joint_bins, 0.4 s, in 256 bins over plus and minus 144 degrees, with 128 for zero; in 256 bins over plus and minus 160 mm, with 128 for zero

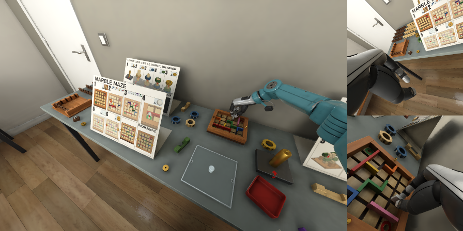R joints 87 59 -85 47 125 -61 -69, 594 -489 53, 4 0 -100, 72 69 3, 0, tips 15 38 124, 16 55 125, 6 44 69. L joints 29 81 31 122 90 -105 28, 381 423 327, 0 0 -100, -100 0 0, 6, tips 15 -31 124, 16 -62 125, 6 -44 74. Torso joints 238. Base. Head -14 41. Camera 179 -21 500, 73 -18 -66, -24 -97 0

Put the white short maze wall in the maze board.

127 127 128 127 128 128 127 0 128 128 128 128 128 128 128 128 128 128 128 128 128 128 128 128 18 128 128 128 128 128 128 128 128 128 128 128 128 128 128 128
